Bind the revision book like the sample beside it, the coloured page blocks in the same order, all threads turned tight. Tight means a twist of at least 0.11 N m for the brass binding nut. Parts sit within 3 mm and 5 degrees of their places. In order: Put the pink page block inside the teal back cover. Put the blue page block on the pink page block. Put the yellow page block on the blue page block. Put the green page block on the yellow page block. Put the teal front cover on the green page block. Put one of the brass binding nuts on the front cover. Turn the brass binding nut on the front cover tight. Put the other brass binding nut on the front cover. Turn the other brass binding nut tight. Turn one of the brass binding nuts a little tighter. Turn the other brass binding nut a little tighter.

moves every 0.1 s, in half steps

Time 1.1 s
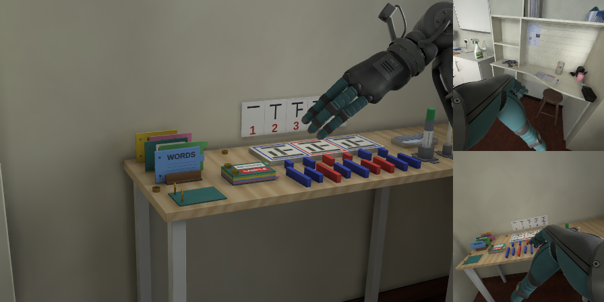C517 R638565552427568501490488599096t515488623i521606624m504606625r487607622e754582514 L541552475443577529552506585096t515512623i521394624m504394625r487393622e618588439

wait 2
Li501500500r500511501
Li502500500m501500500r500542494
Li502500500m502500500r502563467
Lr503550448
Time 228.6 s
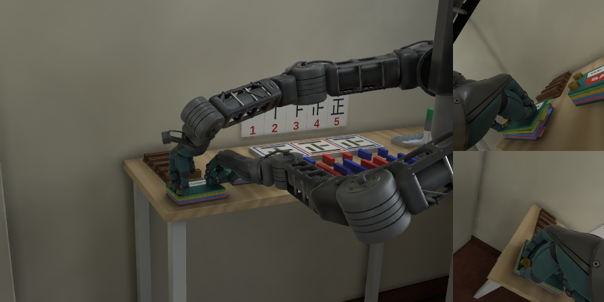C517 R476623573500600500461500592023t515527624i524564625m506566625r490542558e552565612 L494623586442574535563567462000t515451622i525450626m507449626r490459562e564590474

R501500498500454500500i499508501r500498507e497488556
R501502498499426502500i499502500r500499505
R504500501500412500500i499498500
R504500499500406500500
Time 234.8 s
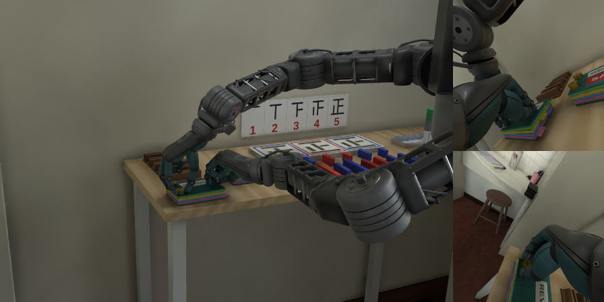C517 R476623572500600500403500475016t514529625i524560626m506560626r490540566e558562648 L494623586442574535563567462000t515451622i525450626m507449626r490459562e564590474

R503504499500508500500t501508498i499495499m500497499r500500499
R503504499500514500500t502514496i499492498m500494497r500500497
R503506499500540500500t502515496m500493497
R502506501500570500500t502512496r500500497
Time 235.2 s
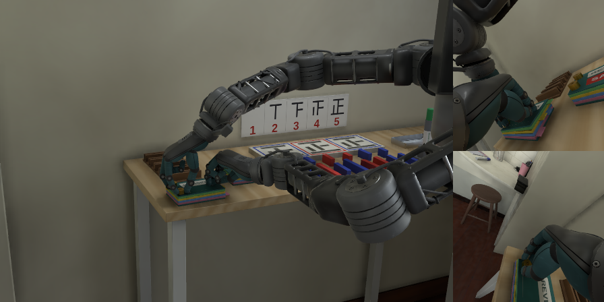C517 R476623572500600500400500496011t513532624i524556625m506560625r490540563e557563646 L494623586442574535563567462000t515451622i525450626m507449626r490459562e564590474

R503506499501586498500t502510497m500494498r500500497
R502506501501590498500t504505499i499499500m500496499e480502426
R502506501500590500500t505504499i500501500r500500497
R504506501501592498500t506506499i499500500r500501498
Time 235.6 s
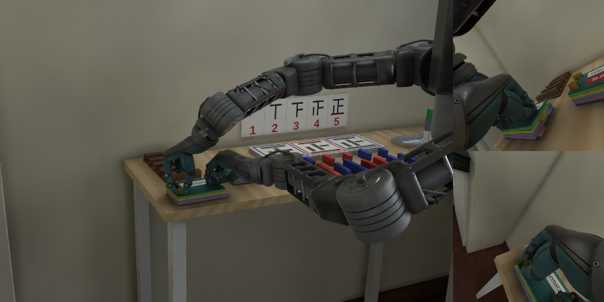C517 R475623572499600499419500558012t515532624i524556625m507561625r490541560e553564632 L494623586442574535563567462000t515451622i525450626m507449626r490459562e564590474

R506506502501592498500t502505499
R506506500501584498500t501506498i500498499m499495498r500501499e496504400
R508508501501554498500
Rr500501499
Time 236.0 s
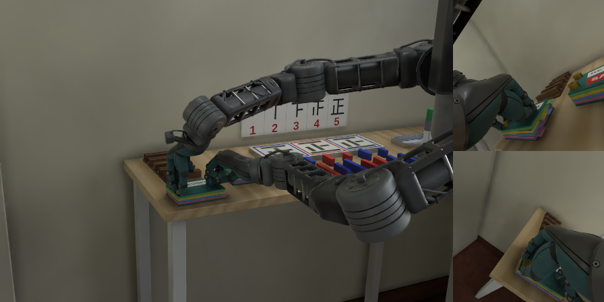C517 R475623573499600500455500589011t516532624i524556625m506561625r490542559e552565614 L494623586442574535563567462000t515452622i525450626m507449626r490459562e564590474

Rt500509498i499497499m499491497r500501499
R506506500t500514496i499495498m499489496r500501499
Rt500512497m500491497r500500499
R506504500501496498500t500504499i500499500m500498499r500499500
R504504499500494500500t500498500i500502500m500502500
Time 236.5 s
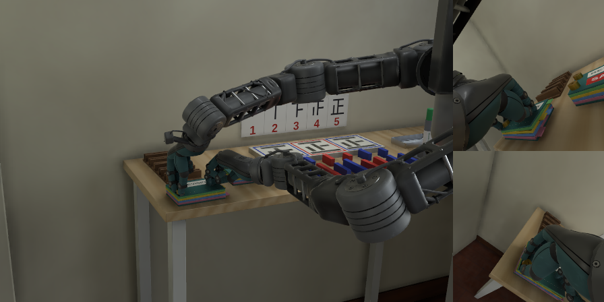C517 R475623573500600500455500589010t517533624i524555624m506560625r490543557e552565614 L494623586442574535563567462000t515452622i525450626m507449626r490459562e564590474

R504502499500492500500t499496500i500504500m500504500r500500501
R504502499500490500500t500494500i500505500m500505500
R504502499500490500500t499493500i501511500m501507500r500499504
R502502501500486500500t499497500i500511500m501506500r500499505
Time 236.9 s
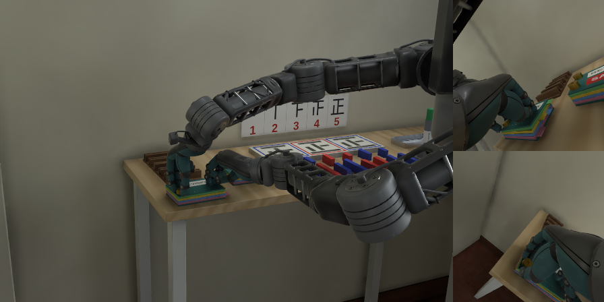C517 R476623573499600500449499586022t516527624i524562625m506565625r490542559e552565616 L494623586442574535563567462000t515451622i525450626m507449626r490459562e564590474

R502500501500458500500i499511501m501505501r500499505
R502500501500430500500r500499504
R502500501500412500500i499501500m500502501e508488593
R503500499500406500500i500497500r500500502
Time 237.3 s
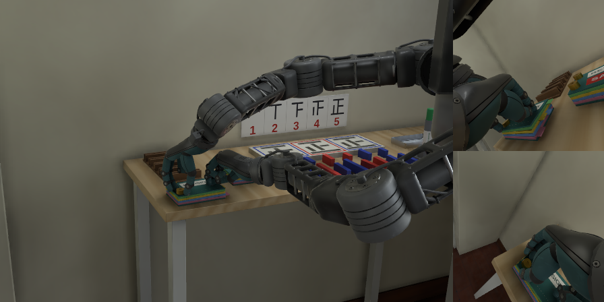C517 R476623573500600501416500554030t516526624i523572625m507569625r490540565e553564631 L494623586442574535563568462000t515451622i525450626m507449626r490459562e564590474

R503500499500404500500i500496500r500500501
R503500499498406499500t499500500e524496577
R503502499497406501500m500499500
R501502498499412502500m500498500
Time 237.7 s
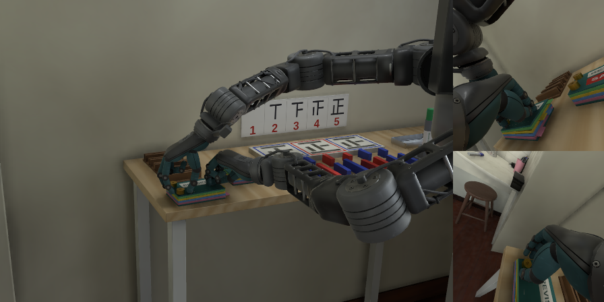C517 R476623572500600501401500487028t515526624i523568625m507570626r490540566e557563647 L494623586442574535563567462000t515451622i525450626m507449626r490459562e564590474

R498502499499444502500
hold
R500502500498496499500
hold
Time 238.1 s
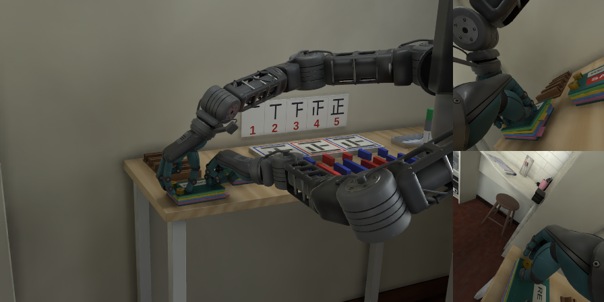C517 R476624572500600500408500462027t515526624i523568625m507568625r490540566e559564649 L494623586442574535563567462000t515451622i525450626m507449626r490459562e564590474

Rt500499501
Rt500503501i500495500m500495500
R502502501500504500500t500504500
R502504501500506500500t500506500i500495500m500494500
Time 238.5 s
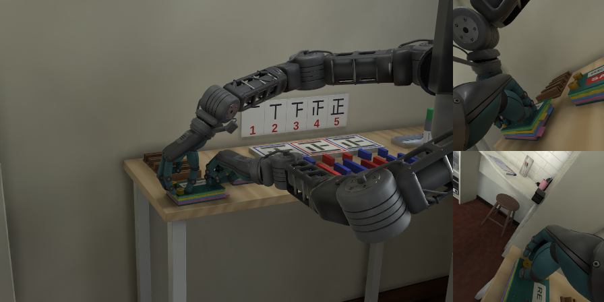C517 R476623572500600500407500463023t515527625i523564625m507565626r490540566e559563650 L494623586442574535563567462000t515451622i525450626m507449626r490459562e564590474

R503504499500506500500t500506500i500495500m500495500
R503504499500508500500t499506500
R503504499500508500500t500507498i500497499m500497499e496494494
R503504499500506500500t501513496i499495498m499494497r500500497
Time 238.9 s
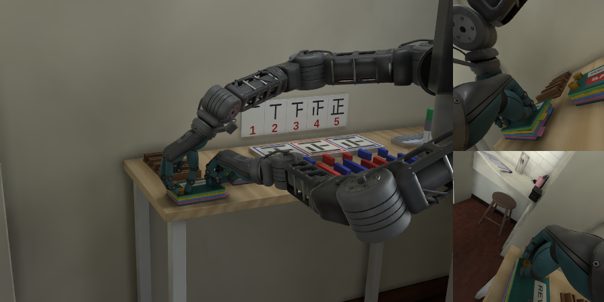C517 R476623573500600500406500467016t515530625i523560625m507561626r490540566e558563649 L494623586442574535563567462000t515451622i525450626m507449626r490459562e564590474

R501504498500506500500t502514495
R501504498500512500500i499496499m499494497r500500497
R501504498500538500500t502515495i499495498m500493497r500500497
R500504500500570500500t502518494i499493498m500491496
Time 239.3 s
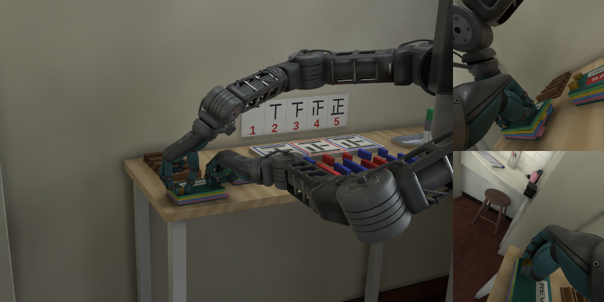C517 R476624572500600500402500481012t514532624i523558624m506560625r490540562e558563647 L494623586442574535563568462000t515451622i525450626m507449626r490459562e564590474

R500504500501586498500t503519494m500490496r500500497e482500446
R502504501501590498500t505519493i499494498m499489495r500501497
R502504501500590500500t506517495i499497499m499489496
R502504501500590500500t508515496m499491497r500501498e483504415
